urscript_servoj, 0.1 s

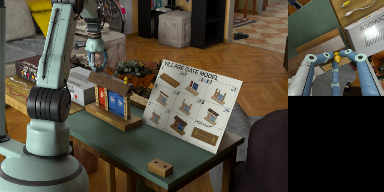R joints -26 17 90 -4 60 4, 458 222 220, 5 5 -100, 92 38 7, 18, tips 0 -16 145, 19 8 147, -15 6 145. Torso joints 210. Base. Camera -877 -978 812, 76 53 -38, 57 -82 -1
servoj([-0.4453, 0.2976, 1.5779, -0.0631, 1.0389, 0.0784])
rq_move(222)
set_thumb([0.000, -0.016, 0.145])
set_index([0.019, 0.008, 0.147])
set_middle([-0.015, 0.006, 0.145])
set_torso([0.210])
set_base([0.000, 0.000, 0.0000])

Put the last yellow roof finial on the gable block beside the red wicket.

servoj([-0.4455, 0.2974, 1.5772, -0.0632, 1.0399, 0.0785])
rq_move(216)
set_thumb([0.000, -0.018, 0.146])
set_index([0.018, 0.009, 0.147])
set_middle([-0.016, 0.008, 0.146])
